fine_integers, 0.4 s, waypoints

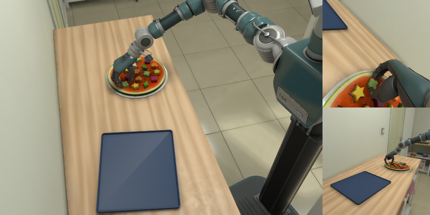R 446 -574 43, 1 0 -100, 100 -8 1, 30, tips 15 24 125, 24 70 125, 6 69 125, -10 42 57, -22 41 52. Base. Camera 803 465 1067, -31 -60 -74, -89 46 0
44633,-57406,4332,23035,21325,89,3029,1468,2425,12475,2377,6961,12501,627,6946,12506,-1039,4209,5671,-2214,4061,5156,0,0,0

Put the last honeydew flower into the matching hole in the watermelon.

41852,-59833,10422,23037,21274,109,4595,1470,1623,12464,2376,7736,12502,627,7729,12509,-1035,4077,6445,-2134,3970,5623,-39,1,-1
